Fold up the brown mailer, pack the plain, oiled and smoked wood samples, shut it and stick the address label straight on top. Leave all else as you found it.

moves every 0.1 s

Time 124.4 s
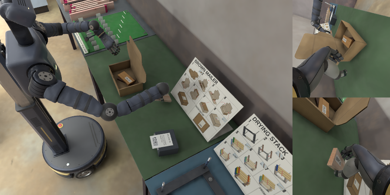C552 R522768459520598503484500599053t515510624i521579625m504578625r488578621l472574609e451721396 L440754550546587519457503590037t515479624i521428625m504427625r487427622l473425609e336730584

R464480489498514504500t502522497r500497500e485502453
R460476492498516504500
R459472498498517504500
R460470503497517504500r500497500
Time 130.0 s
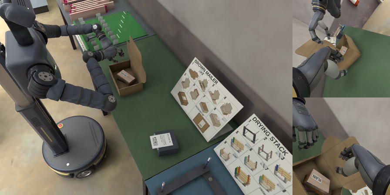C552 R451735514556581520553447567030t515524624i521569625m504570625r488572622l473574609e447730417 L434761547542588478471536589033t515478624i521429625m504429625r487428622l473426609e331733582

R494466507511513496500 L512492481491501515500
R501461505509515498500m500501500 L513495479496499516500
R509459504507515500500 L514498477501498517500
R518459504504511505500e504482525 L513502475506497517500
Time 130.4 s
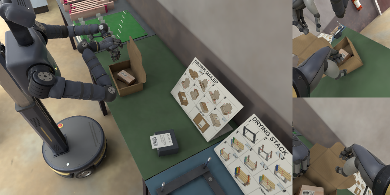C552 R453718517561578518564439547033t515523625i521571626m504571625r488572622l473574609e446729431 L439760537519595475461531587033t515478624i521429625m504429625r487428622l473426609e345733581

R527462503502508509500e507478518 L512503477508498514500
R537469504501505513500e507480511 L508502486505499508500
R543476506501503516500
R546483508500502517500e509478503
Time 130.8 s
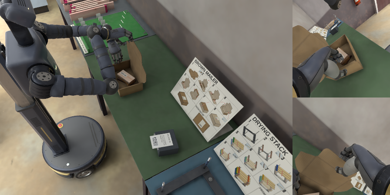C552 R470705519543589515579455541033t515523625i521571626m504571625r488572622l473574609e449720437 L442761532509598481457521588033t515478624i521429625m504429625r487428622l473426609e354732580

R543490510500501516500e513470498
R528495505501501510500e510478496 L500500500
hold
hold
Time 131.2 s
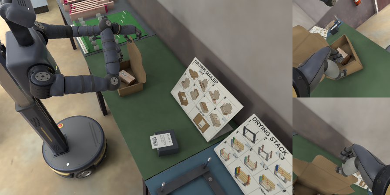C552 R479704521532594515585465540033t515523625i521571626m504571625r488572622l473574609e452711437 L442761532509598481457521588033t515478624i521429625m504429625r487428622l473426609e354732580

R499500500
R500501501500500500500
hold
R500506499t500506500i500494500m500495500r499494500l499495500 L500505499t500496500i500505500m500505500r500505500l499505500
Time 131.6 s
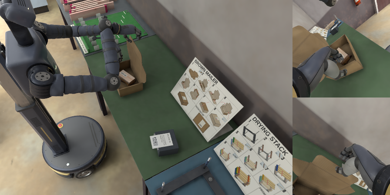C552 R479704521532594515585465540033t515523625i521571626m504571625r488572622l473573609e452711437 L442761532509598481457521588033t515477624i521429625m504429625r487428622l473426609e354732580

R499515499 L499513499
R498521500500500499500t500506500i500494500m500495500r500494500l500495500 L499519500t500496500i500505500m500505500r500505500l500505500
R498523500t500505500i500494500m500495500r500494500l500495500 L500521500t500497500i500505500m500505500r500505500l500505500
R499519500t500504500i500494500m500495500r500494500l500495500 L500517500t500497500i500505500m500505500r500505500l500505500
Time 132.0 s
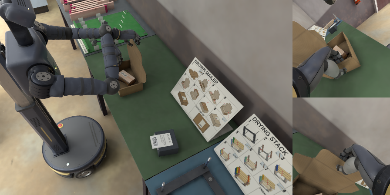C552 R478713521533593515584464540017t515531625i521562626m504564625r487563622l472566609e451717434 L441769532509598481457521588021t515473624i521436626m504436625r487436622l472433609e353735578

R500511500t500505500i500494500m500495500r500494500l500495500 L500510500t500497500i500506500m500505500r500505500l500505500
R500504499t500505500i500494500m500495500r500494500l500495500 Lt500496500i500506500m500505500r500505500l500505500
R499501499t500505500i500494500m500495500r500494500l500495500 Li500506500m500505500r500506500l500505500
Rt500505500i500493500m500495500r500494500l500495500 L499500500t500496500i500506500m500505500r500506500l500501500
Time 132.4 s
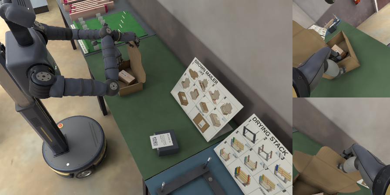C552 R478715521533593515584464540005t515536625i521555626m504558625r487556622l472560609e450719433 L441771532509598481457521588010t516469624i521444626m504443625r487442622l472439609e353736577

Rt500505500m500495500r500494499l500495500 Lt499496500i500506500m500505500r500506500l500499500
Rt500501500i500497499m500495500l500495500 Lt499501500i500505500m500505500r500500499
Rt500504499m500497500r500497500l500495500 Lt501491498i499505498m500502499r501504499l500501500
R499501499501500498500t502522492i499487495m500497498r500495500l500493500 Lt503474490i499514493m501506496r501505498
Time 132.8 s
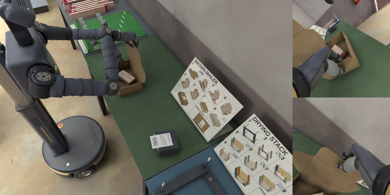C552 R478715521533593515584464540003t515534626i521552626m504552625r487550622l472553609e450718434 L441771532509598481457521588006t515467624i521447626m504445626r488444622l472438609e353736578

R496502498502500495500t504539481i498480491m501494495 L500501501t506460479i498521488m501510493r501506497l500503499
R491503496504499491500t507549470i497476487m501491494 L500501500t506459476i498523487m501512493r501508497l500503499
R486503493506499487500t507547471i497478488r502493496l502497499 L500502500t506459477i497524487m501513493r501508497
R482504492508500484500t506545472i497477488r502491496l502496498e497513483 L500502500500499500500r501507497l501502500
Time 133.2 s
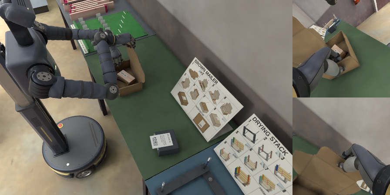C552 R473715519546586521577449538000t516538625i522550625m505551623r487549622l472551610e450722430 L441771532509598481457521588003t515465623i521447625m504445625r488444622l472440609e353736577

R482506492509501483500l502495498 Lr501508497
R483507493508501484500
R484507493508501484500
R486508494509500484500
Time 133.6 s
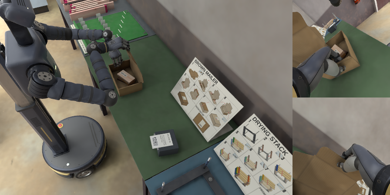C552 R467717516563572529564430532000t515538625i521550625m505550623r486549623l472551610e448728423 L441771532510598481457521588003t515465623i521447625m504445625r488444622l472439609e352736577

R489508495509500483500e495512487
R491509496509501483500t506545473r503491495e495510489
R492509496509501483500e494511490
R493510496510500483500e493511491
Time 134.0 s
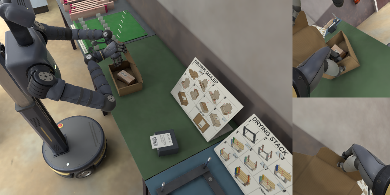C552 R462719514580547537541412522000t515538625i521550625m505550623r486549622l472551610e446733418 L441771532510598481457521588003t515465623i521447625m504445625r488444622l472440609e352736577

R493512497510500484500e493511492
R494514497509501485500e493510495
R495517497508500487500e493509497
R496520498506499490500t503525490i498488495m500496498r502495498l501498499
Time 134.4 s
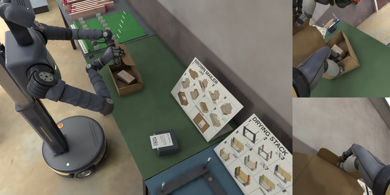C552 R459724513588524541521403512000t515539624i521550626m505551623r486549622l472550609e443736415 L441771532510598481457521588003t515465623i521447625m504445625r488444622l472440609e352736577

R497521498505497494500t500499500i500499500m500499500r500499500l500501500
R498523498503496498500t500498500i501501500m500501500r500501500l499503501
R500523499501495501500t500497499i501503500m500503500r500502500l499505501
R502522500500496502500t500499499i500500499m500501499l500503500
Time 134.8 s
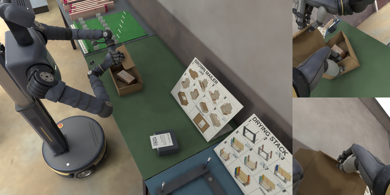C552 R458731512586519547516402509007t515534625i522556627m505556625r485555624l472553610e442739412 L441771532510598481457521588003t515465623i521447625m504445625r488444622l472440609e352736577

R504523501499498503500t500499499i500499499m500500499r501500499l500503500
R505523502t500493499i500510498m500509499r501510498l500514499e498502500
R506524503499499504500t500492499i500515498m499512499r502512496l500513500
R506519503i499513497m499510498r503509496l500508499
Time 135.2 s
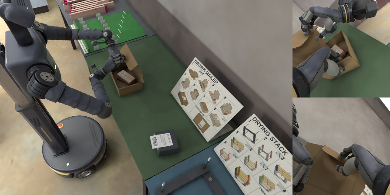C552 R459739513585521548518402510030t515525624i522568625m505572625r486569622l472566610e440740412 L441771532510598481457521588003t515465623i521447625m504445625r488444622l472440609e352736577

R503510501499500502500t500499500i499506499m499506499r502506497l500505500
Ri499498500m499501499r502501498
Ri500496502m499498500r501499499
Ri500495501m499496500r500497501 Lt508460477m500512494r501508496l501503499
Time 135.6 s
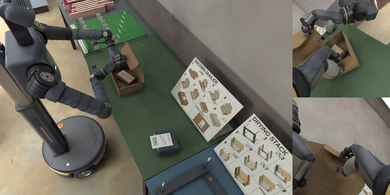C552 R459741513585522547519402511033t515525624i521572626m504576625r489572619l472569610e440741412 L441771532510598481457521588003t515465623i521447625m504445625r488444622l472440609e352736577

Rt500501500i500494500m500495500r499496502
Ri500493499m500495500
Rm500495500
Ri500495499r499498500
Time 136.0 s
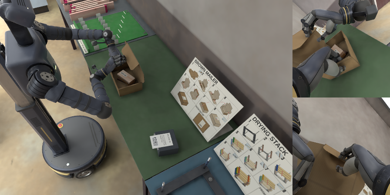C552 R459741513585522547519402511028t515526624i521567626m503572625r488568621l472569610e440741412 L441771532509598481457521588003t515465623i521447625m503445625r488444622l472440609e353736577

Rm500496500
hold
R500500500t500494501i499504500m501503500r500506500l500506500 Lt505469486i498518492m502509496r500506498l501502500
R493492498497499505500t500486500i499515500m501513499r501513500l501512500 Lt502489497i499506498m501503499r500502499l500501500
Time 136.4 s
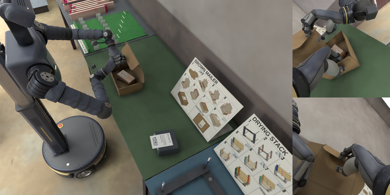C552 R459740513585523547520403512033t515523625i521569625m504574626r487571621l472573610e440741412 L441771532509598481457521588004t516465624i523447626m504445625r487443622l473440609e353736577

R486483495495497510500t500479500i499527499m501523499r501518501l499521499 Lt500501500i499499500m500499500r500499500l500499500
R486478489494495512500t500477500i499531498m500524500r500522500l500521496 Lt499502500i498498500m499498500r501498500l500498500
R491477483494494512500i500523498m500512500r500512500e511485479 L500500500t500502499i499497499m499497499r500497500l500497500
R496477478494494511500i501505500r500512499e513480474 L500490499t500503499i500496499m499496499r500496500l500496500
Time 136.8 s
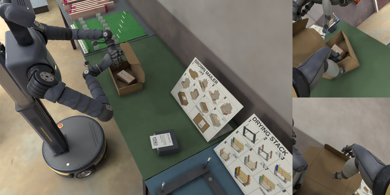C552 R454733508577540550534408521085t515499625i520602624m504597625r487593622l473593608e443737405 L441771532509598481457521588009t515468624i521444626m503443625r488441622l473438609e352736577

R499478475494493511500t500498500i501495501r500504499 L500479500t500504500i500492500m500494500r500496500l500495500
R504483470497492509500m500499500r500502500 L499472502499498499500t500511501i500485501m501487501r500490500l500490500
R509491464499492506500i500497501 L498471504497496498500t500518501i500480500m501481500r500487500l499484500
R515497460501492503500e493469437 L498476509493492496500t500523501i500476500m501482501r500482500l500476499
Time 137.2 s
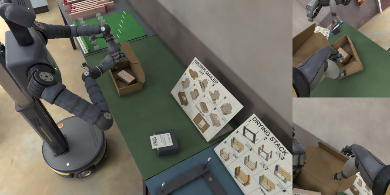C552 R455726495564553555543415531084t515497625i521597625m504596625r488597622l473593608e446727386 L441760533511597480454523586035t515479624i521429626m503429625r488431622l472426610e351733580

R519500459503492502500i500499500e486465434 L498484514491488494500t500525500i500475500m501479501r500477500l499476496
R521502459503492502500e478464436 L497488516490486493500t500516500m500482500l500487496
R522502459503492502500 L497488516489486493500m500488499r500486499l500495498
R524503461503493501500 L497488516489487493500
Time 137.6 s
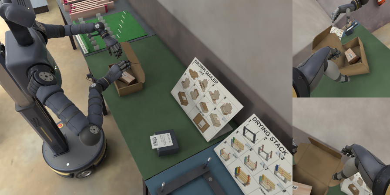C552 R465726475554552566541415533083t515497625i521596625m504596625r488597622l473593608e437711358 L440753540528590468441543568083t515503624i521404626m504405625r488405622l472405607e339733582

R527504465503494500500 L498489516490487493500l500498499e473499502
R533505473503497499500 L499489516490486493500r500499500
R539506481504501497500 L498489516490486493500
R540507486504502496500 L498489516490487493500
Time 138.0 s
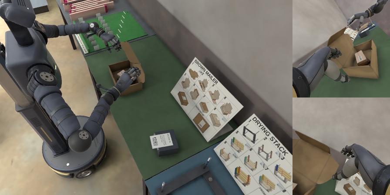C552 R478728465553547570538413530083t515497625i521596625m504596625r488597622l473593608e429705348 L440748546543582463435557550083t515503625i521404626m504404625r488403622l472403606e327733582

R540506490504502496500 L498489515490487493500
R537504500504503497500e512508513 L499489514490486493500
R533503511502503498500 L501489513491486492500
R530501519501503498500 L506489513494486491500
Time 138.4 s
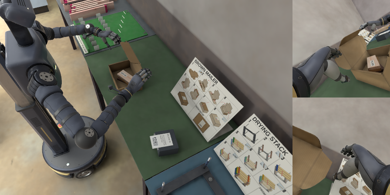C552 R495730465558541570535410525083t515497625i521596625m504596625r488597622l473593608e434708354 L440742553560570462434570526083t515503625i521404626m504404625r488403622l472403606e318736578

R529501522501503498500 L509489512496486489500
R529501522502503498500 L510489511496486488500
R527502520502502498500e516510526 L511489511496486489500
R516500513 L512489510497486489500
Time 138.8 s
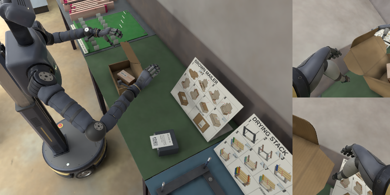C552 R508731474561538569533408521083t515497625i521596625m504596625r488597622l473593608e441714365 L445736558578557473443582508083t515503625i521404626m504404625r488403622l472403606e317743572

R505499504500501500500 L514489509497487489500
L520491507498489491500
R499500499 L528494506499492493500e526512493
L534496505499494495500e533511493
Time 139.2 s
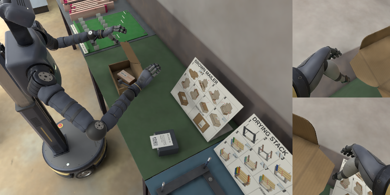C552 R509730475562538569533408521083t515497625i521596625m504596625r488597622l473593608e442714366 L457732563589543486456590496083t515503625i521404626m504404625r488403622l472403606e325750566

L537498505499494496500e537511489
L538497504500495496500e540512484
L535497503500495496500e539512480
L521498502e524507486
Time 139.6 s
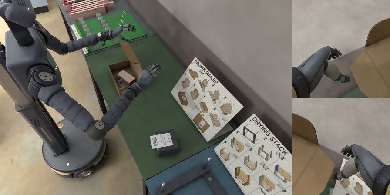C552 R509731476562538569533408521083t515497625i521596625m504596625r488597622l473593608e442715366 L473730565592538493461592492083t515503625i521404626m504404625r488403622l472403606e342755559

L507500501500499499500e507502495
Le500500499
hold
hold
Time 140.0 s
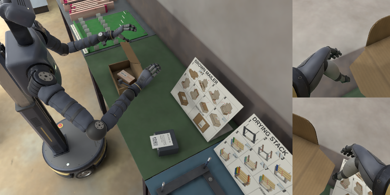C552 R509730476562538569533408521083t515497625i521596625m504596625r488597622l473593608e442714366 L473731565592538493462592492083t515503625i521404626m504404625r488403622l472403606e344755558

R496501505500501500500 L501500494
R491500510500502500500 L501499488500499500500
R487499507500504500500 L496497488500497500500
R485499500500506500500 L489499491500494500500
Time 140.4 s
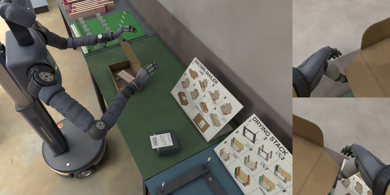C552 R505731478565538566534408519083t514497625i521596625m504596625r488597622l473593608e442716368 L472730561593538496462592491083t515503625i521404626m504404625r488403622l472403606e342749567

R483500497500507499500 L484501493500493500500
R484500497500507500500 L486501492500494500500
R491500499t502500500 L492501494500496500500
R497499501500501500500
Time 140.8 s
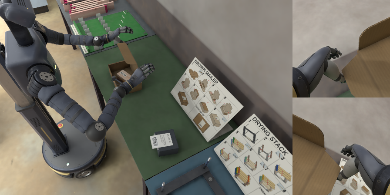C552 R500731476570538561535408517084t512497624i521596625m504596625r488597622l473593608e441718367 L467731559593538504463592488083t512502624i521404626m504404625r488403622l472403606e337743574

Rt505501500 Lt504500500
hold
R497500501t506501500 L499499498500500500500t505500500
R491500502500502500500t506500500 L495500495500499500500t505500500
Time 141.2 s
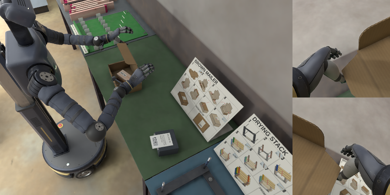C552 R500731476570538560535408518082t513498624i521596625m504596625r488597622l473593608e440717366 L467731559592538504463592489083t513502624i521404626m504404625r488403622l472403606e337743574

R484500504500503500500t506500500 L491500491500498500500t506500500
R481500506501503500500t507500500e501504504 L490500487499498500500
R481500508 L491501484499498500500
R483500509501502501500t508500501 L493501483t508500501
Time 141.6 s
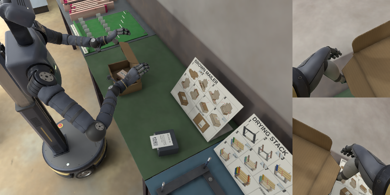C552 R492731478572538558535408517083t516498624i521596625m504596625r488597622l473594607e440719367 L462731554592538507463592488083t514502624i521404626m504404625r488403622l472403606e334743574

R485501510 L496501482
R487501513 L499501482
R489501513t502500500 L500500483
R493500508 L501500489t502500500
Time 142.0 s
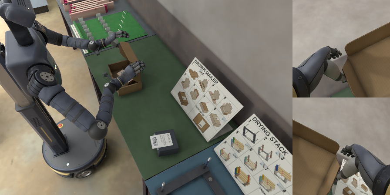C552 R487731482572538557536408516083t518498625i521596625m504596625r488597622l473594607e441722371 L461731547592539507462592487083t518502625i521404626m504404625r488403622l472403606e335744573

R497500503t501500500 L501499495t501500500
Rt500500501
Rt499500500 Lt500499500
R500499501501499501500t499503500i500497500m500497500r500497500l499501500 L501499500499501500500t499497500i500503500m500503500r500503500
